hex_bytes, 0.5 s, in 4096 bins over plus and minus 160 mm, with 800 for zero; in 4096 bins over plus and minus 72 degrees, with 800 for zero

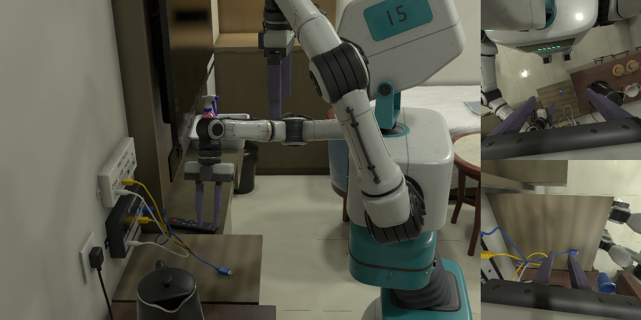R -118 788 1309, -6 94 -34, 98 0 -18, 35. L 75 401 1176, 0 100 0, -23 0 -97, 128. Base. Camera 909, -2 42 91, 100 4 0

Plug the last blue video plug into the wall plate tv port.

6DD9A29C06A083D3EEBAB800800800800800800000800800800
